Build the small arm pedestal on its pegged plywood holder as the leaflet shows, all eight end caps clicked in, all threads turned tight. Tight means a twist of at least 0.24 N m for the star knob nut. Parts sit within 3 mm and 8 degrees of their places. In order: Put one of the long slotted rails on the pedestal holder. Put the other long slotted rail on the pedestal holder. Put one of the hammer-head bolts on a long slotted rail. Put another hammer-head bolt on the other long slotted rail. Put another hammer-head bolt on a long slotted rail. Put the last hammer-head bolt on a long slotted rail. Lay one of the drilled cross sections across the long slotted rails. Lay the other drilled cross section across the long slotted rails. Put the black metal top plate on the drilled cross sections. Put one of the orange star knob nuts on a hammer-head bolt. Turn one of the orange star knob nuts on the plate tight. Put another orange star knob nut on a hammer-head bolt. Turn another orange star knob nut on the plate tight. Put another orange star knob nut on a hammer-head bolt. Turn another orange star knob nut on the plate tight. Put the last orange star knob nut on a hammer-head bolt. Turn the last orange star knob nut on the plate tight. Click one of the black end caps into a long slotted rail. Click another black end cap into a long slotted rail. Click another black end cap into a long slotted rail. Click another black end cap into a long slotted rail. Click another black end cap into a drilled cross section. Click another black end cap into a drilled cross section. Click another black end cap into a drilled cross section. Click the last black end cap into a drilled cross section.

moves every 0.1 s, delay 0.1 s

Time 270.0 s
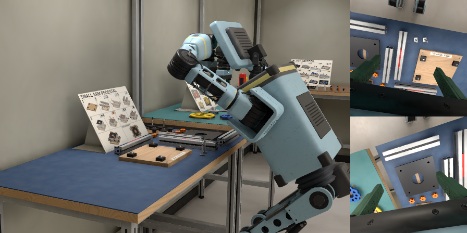C510 R564570819500600500452500412110e619537870 L538555759500600500452500412110e508523691

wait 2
R500501500 L500501500
Re501497501 Le499497499
Re501495501 Le499495499
Re501494501 Le499494498
Re502494501 Le498494498
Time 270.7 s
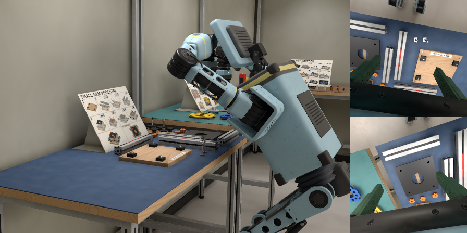C510 R564570819500600500452500412110e619535870 L538555759500600500452500412110e508521691

Re502492501 Le498492498
R499501500e502491501 Le498491498
Re502490501 L500501500e498490498
Re502489501 Le498489498
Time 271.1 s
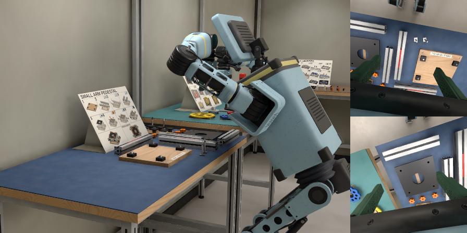C510 R564571819500600500452500412110e620531871 L538555759500600500453500412110e507517690

Re502488501 Le498488498
R500501501e502488501 Le498488498
Re503487501 Le499488498
Re502487500 Le499488498
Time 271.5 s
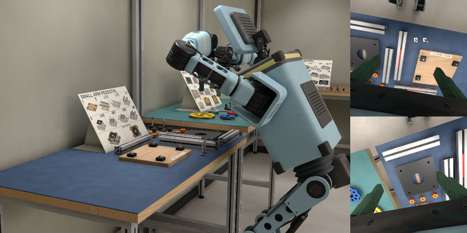C510 R564571819500600500452500412110e621525871 L538555759500600500453500412110e506512689

Re502487500 Le499487498
Re502485500 Le500486498
Re502484499 Le501485498
Re502483498 Le502484498
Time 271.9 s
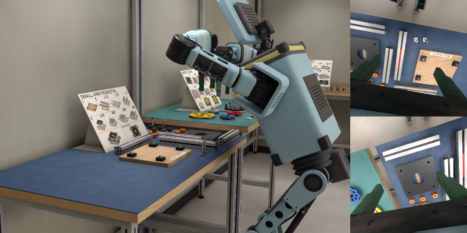C510 R564571819500600500452500412110e622519871 L538555759500600500453500412110e507506688

Re502485498 Le502486498
Re502487498 Le502488498
R500500500e502488497 Le503489498
Re502488497 L500499500e503489498
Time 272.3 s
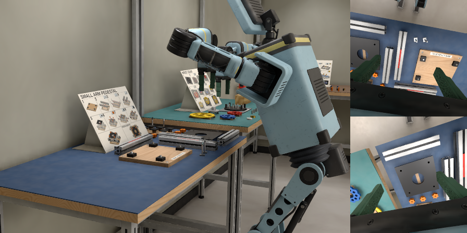C510 R564571819500600499452500412110e623512870 L538555759500600500453500412110e508500688

R500499500 Le503491499
Re502491498 L500497500e503491498
R501501500e500495498 Le501497500
L500497500
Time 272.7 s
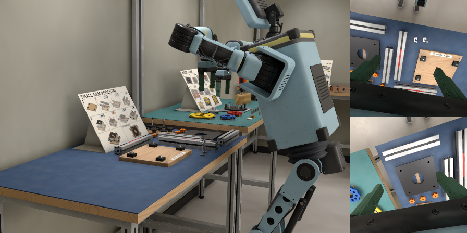C510 R564571819500600499452499412110e623509869 L538555758500600500453500412110e509497687

hold
hold
hold
hold
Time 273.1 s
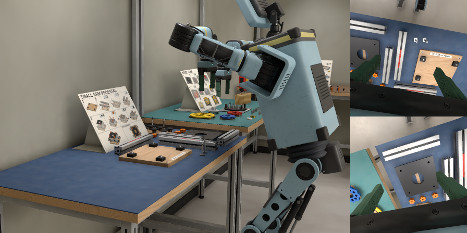C510 R564570819500600499452499412110e623509869 L538555758500600500453500412110e509496687

hold
B500501499
B502506493
B505514484
B507522475
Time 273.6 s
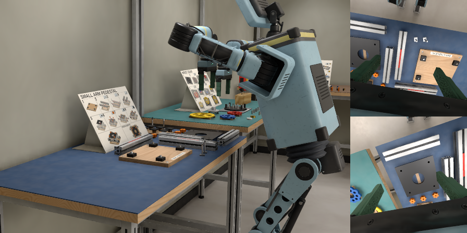C510 R564570819500600499449499414110e624509867 L536555759500600500450500414110e506496688

B508527470
B509528468
B509526470
B507521476
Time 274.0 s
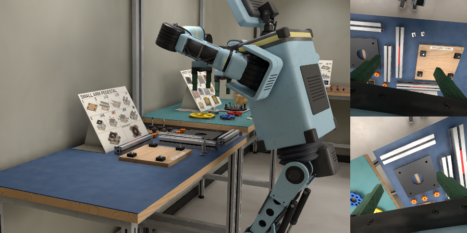C510 R563570815500600499442499418110e628509858 L530555758500600500443500418110e493496691

B504514484
B502505493
hold
hold
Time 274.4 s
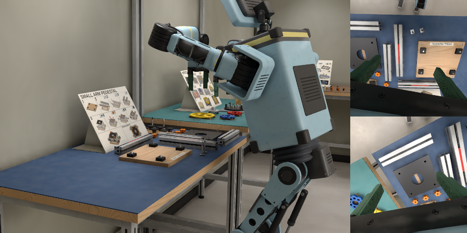C510 R563570814500600499440500420110e629509855 L528555758500600500440500420110e489496692

hold
hold
hold
hold
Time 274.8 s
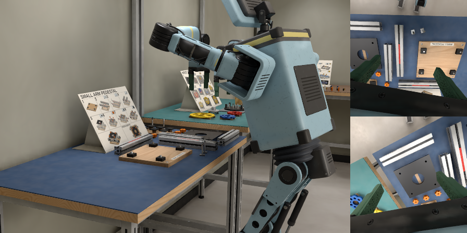C510 R563570815500600499440499420110e629509856 L528555758500600500440500420110e489496692

hold
R512500508500507500500 L499505502500509500460
R525500516500514500500 L497511504500519500460
R536499524500519500500 L496514506500528500460
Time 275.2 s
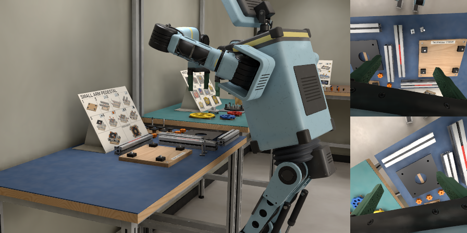C510 R568570818500600499432500427110e636510856 L528557759500600500430500429093e488499693

R543499528500522500500 L496515507500536500460
R546501530500521500500 L495517507500542500471e496517506
R545503530500519500500 L495519507500545500500e497515506
R545505529500518499500 L494521508500546500500e497517506
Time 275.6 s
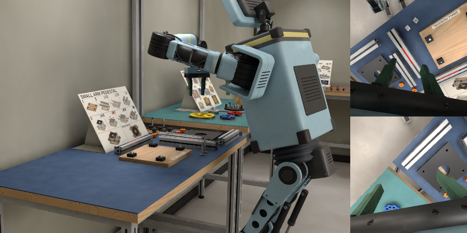C510 R588571831499600499413499452110e662517855 L526565762500600500402500482050e487506696

R546508530500517499500 L493524510501546500500e497520506
R545512529500516499500 L492527511501546500500e498520507
R542515528500516500500 L492529511500546500500
R534515523501512500500 L492530511500546501500
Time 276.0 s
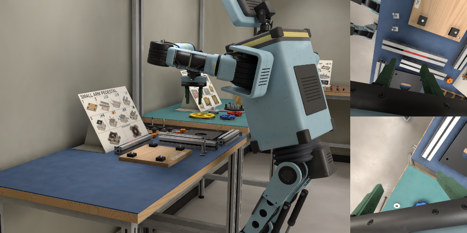C510 R607575844499600499403499475110e685527846 L522577767501600500414501550050e486515699

R525513516501507499500 L491532512501546501500
R513507508500503499500 L490533513501546500500e501519509
R503502503 L490534512500546500500e502517510
L491535512500545500500e503518510
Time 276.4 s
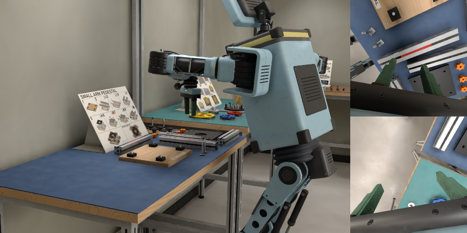C510 R614579848500600500402500482110e691530841 L518591772500600500467500594050e486525703

L492534513501544500500e504518509
L492531511501540500500
L493529509501535500500
L494525508501526501500
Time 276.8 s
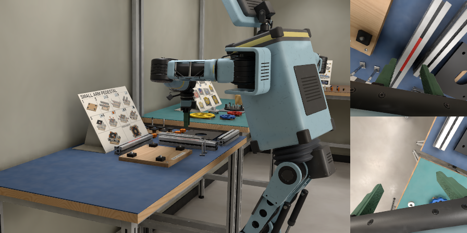C510 R614579848500600500402500482110e691530841 L515605777501600500526500596050e488533707

L495521507500518501500
L497512504500509500500
L499504501
hold
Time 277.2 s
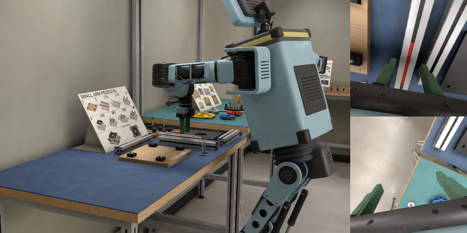C510 R614579848500600500402500482110e691530841 L513611779500600500542500591050e489536709

hold
L502509499501500501500
L504519498
L505524497
L504523498e502510502
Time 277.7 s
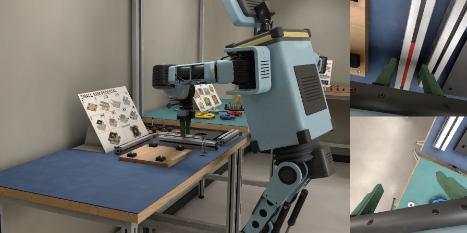C510 R614579848500600500402500482110e691530841 L515618778499600501542500591050e490540709

L504522498e503509503
L504520498e503510502
L502512499
hold
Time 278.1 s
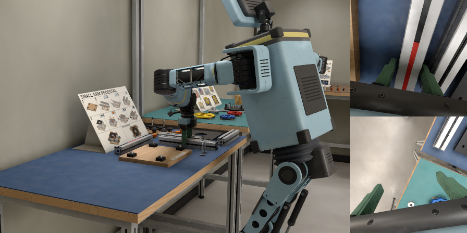C510 R614579848500600500402500482110e691530841 L516626778499600501542500591050e491544710

hold
L500500500500499500460
L500500500500499500460
L500500500500500500460
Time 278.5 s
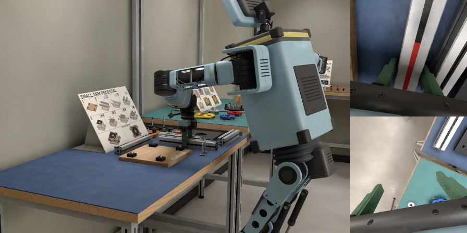C510 R614579848500600500402500482110e691530841 L516626778499600501541500591040e491544710

L500500500500500500490
L500500500500500500490
L500500500501500500490
hold
hold
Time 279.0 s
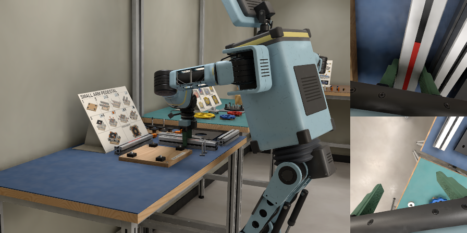C510 R614579848500600500402500482110e691530841 L516626778499600501542500591040e491544710

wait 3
L500496500
L500491500
L499484501500500500500
L499479500
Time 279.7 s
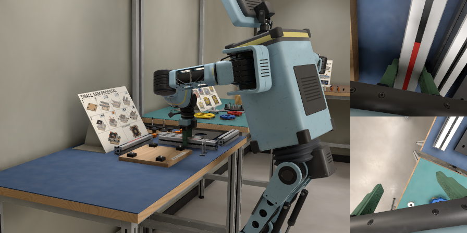C510 R614579848500600500402500482110e691530841 L516623778499600501542500591040e490542710

L495475496500498500500
L490475492500495500500
L487480489500489500500
L486485487500483500500
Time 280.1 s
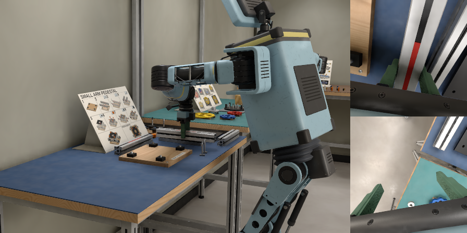C510 R614579848500600500402500482110e691530841 L511614774499600501530500595040e487537705

L483487484500477500500e492491480
L478487480500473500500e491490476
L474487476500472499500e491491471
L472487474500472499500e492493468
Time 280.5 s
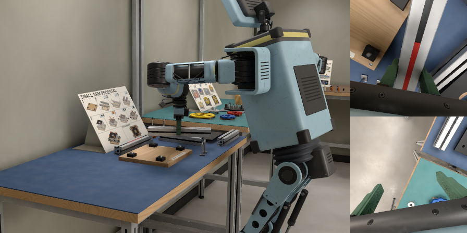C510 R614579849500600500402500482110e691530841 L503609766499600501494499600040e484534694

L469487472500471500500e494493467
L467489470499471500500e495494466
L467491470500471500500e497495467
L467494470500471500500e498496468
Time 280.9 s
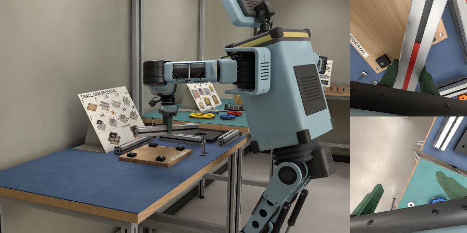C510 R614579848500600500402500482110e691530841 L488605753499600500451500587040e481531679

L467497471500471500500e500497470
L469502472500472500500e501501473
L472504475500475500500e502502478
L477509478500479500500e502504483
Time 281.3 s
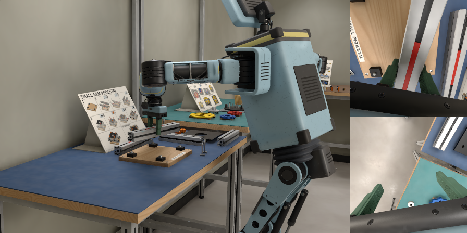C510 R614579848500600500402500482110e691530841 L475606741500600500419500558040e482532666

L480513483500484500500e501505489
L484516485500489500500e501507492
L491510491500494500500e501505496
Le500500499
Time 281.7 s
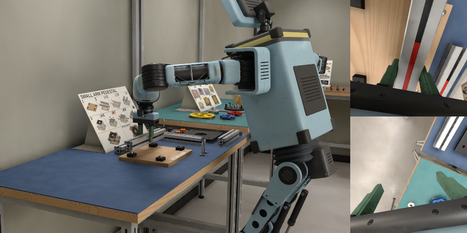C510 R614579848500600500402500482110e691530841 L468613734500600500409500542040e482534662

hold
hold
hold
hold
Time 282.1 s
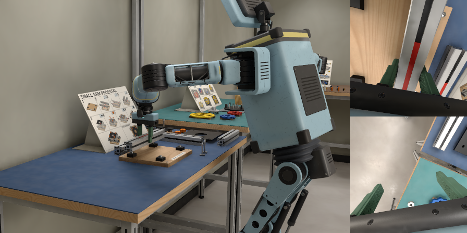C510 R614579848500600500402500482110e691530841 L468613735499600500410500543040e482534663

L494502503
L489505506499499500500
L492505505
L498504502
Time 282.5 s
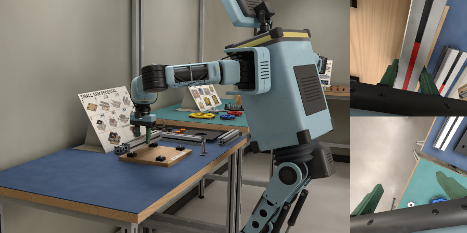C510 R614579849500600500402500482110e691530841 L465615736500600499409500542040e482535666

L500506499
L501507499
L501504500
hold
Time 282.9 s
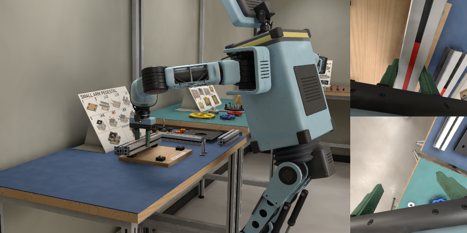C510 R614579848500600500402500482110e691530841 L465618736500600499409500542040e482537666

L500498500
hold
L500500500500500500514
hold
hold
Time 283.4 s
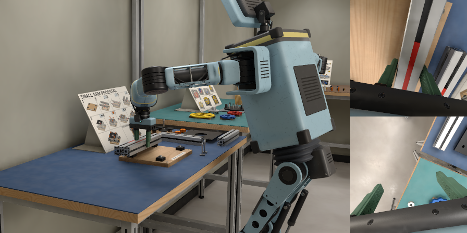C510 R614579848500600500402500482110e691530841 L465618736500600499409500542054e482537666

hold
hold
L500494500
L500487500
L500480500
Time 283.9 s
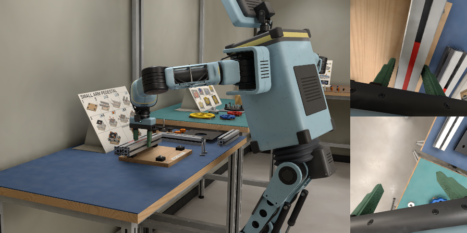C510 R614579848500600500402500482110e691530841 L465616736500600499409500542054e482536666

L500477501500500500508
L496478509e499488506
L491483519
L484486533500500500500
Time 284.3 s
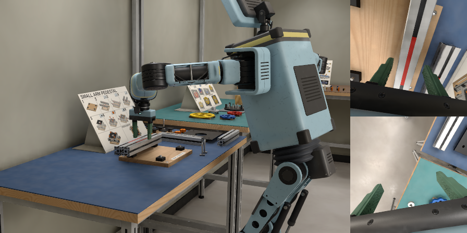C510 R614579848500600500402500482110e691530841 L463607739499600500409500542062e481532668

L479489544
L478497547
L479506544
L484516533
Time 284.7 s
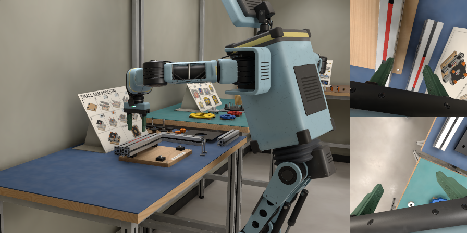C510 R614579848500600500402500482110e691530841 L455604757500600499409501542062e483534691

L490521521501500501500
L495515510e505506515
hold
L499500500
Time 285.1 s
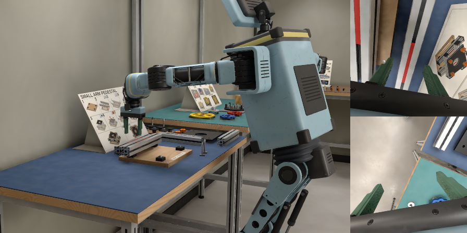C510 R614579848500600500402500482110e691530841 L451611765500600500409500542062e486537699

hold
L500502500
L501510502
L502520503
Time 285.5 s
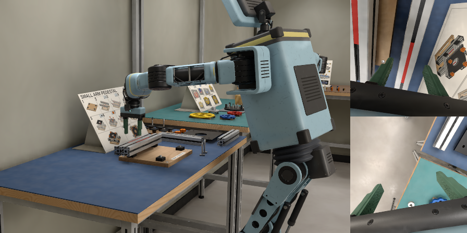C510 R614579848500600500402500482110e691530841 L451611766500600500409499542062e486539699

L502525504
L502525505
L502524504
L502520503
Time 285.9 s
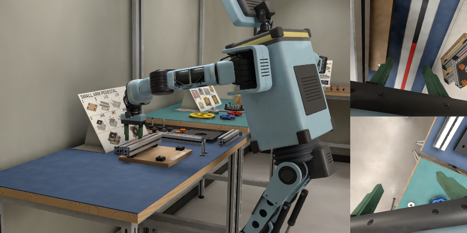C510 R614579848500600500402500482110e691530841 L452622767500600500409500542062e489545704

L501512502
hold
hold
L500500500499500500460
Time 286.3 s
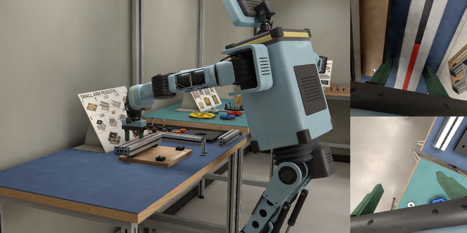C510 R614579848500600500402500482110e691530841 L452627768500600500409500542062e490547705

L500500500499500500460
L500500500500500500460
L500500499500500500460
L500500500500500500490
